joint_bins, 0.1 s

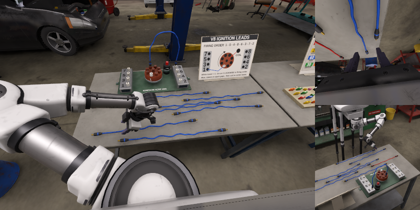R joints -66 112 107 144 -80 -99 7, 531 130 90, 2 61 -79, -99 -9 -9, 50. Torso joints 687. Base. Head -6 52. Camera 245 -8 612, 61 -7 -79, -11 -99 0

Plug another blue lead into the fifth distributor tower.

129 128 134 131 133 127 130 117 128 128 128 128 128 128
